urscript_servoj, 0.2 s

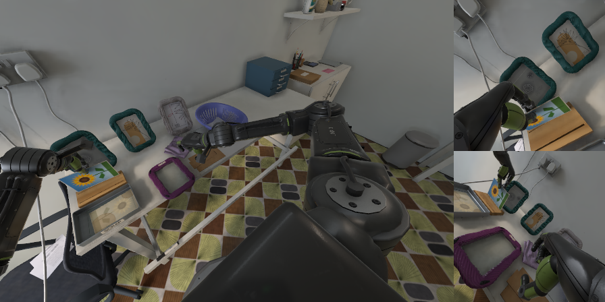R joints 73 64 -91 117 33 -36 55, 509 -193 100, 26 12 -96, 87 41 29, 34, tips 15 13 110, 15 80 111, 6 44 75, -10 40 66, -21 39 60. L joints 58 21 -45 75 25 -72 36, 672 151 120, 12 0 -99, -99 -1 -12, 0, tips 15 -39 124, 24 -50 126, 7 -52 124, -10 -41 57, -21 -41 52. Torso joints 399. Base. Camera 85 -51 578, 53 -43 -73, -63 -78 0
servoj([1.2659, 1.1143, -1.5892, 2.0425, 0.5758, -0.6346, 0.9519]) # right
rq_move(164) # right
set_thumb([0.015, 0.013, 0.110]) # right
set_index([0.015, 0.080, 0.111]) # right
set_middle([0.006, 0.044, 0.075]) # right
set_ring([-0.010, 0.040, 0.066]) # right
set_little([-0.021, 0.039, 0.060]) # right
servoj([1.0150, 0.3587, -0.7909, 1.3097, 0.4403, -1.2648, 0.6279]) # left
rq_move(255) # left
set_thumb([0.015, -0.039, 0.124]) # left
set_index([0.024, -0.050, 0.126]) # left
set_middle([0.007, -0.052, 0.124]) # left
set_ring([-0.010, -0.041, 0.057]) # left
set_little([-0.021, -0.041, 0.052]) # left
set_torso([0.399])
set_base([0.000, 0.000, 0.0000])

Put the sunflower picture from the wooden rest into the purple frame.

servoj([1.2658, 1.1147, -1.5890, 2.0433, 0.5752, -0.6352, 0.9523]) # right
rq_move(165) # right
set_middle([0.006, 0.044, 0.074]) # right
set_little([-0.021, 0.038, 0.060]) # right
servoj([1.0127, 0.3898, -0.7804, 1.4047, 0.5045, -1.3013, 0.5711]) # left
set_thumb([0.016, -0.050, 0.120]) # left
set_index([0.022, -0.043, 0.123]) # left
set_middle([0.006, -0.049, 0.122]) # left
set_ring([-0.011, -0.042, 0.056]) # left
set_base([0.000, 0.000, 0.0001])
